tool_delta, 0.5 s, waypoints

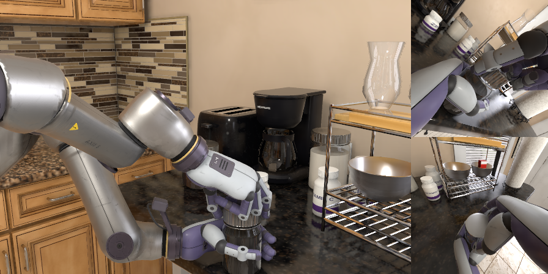R 60 299 671, 12 90 43, 95 2 -31, 38, tips 9 14 136, 27 99 139, 5 39 90, -11 28 72. L 100 360 650, 82 9 -56, -56 1 -83, 32, tips 19 -23 135, 25 -78 136, 5 -67 143, -14 -80 133. Camera 413, 0 23 97, 100 0 0

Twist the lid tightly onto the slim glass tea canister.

R511500478500500500524t506480501i501510499m500497508r500503516 L499500499501500500485t497481496i503501500m500522492r500503500
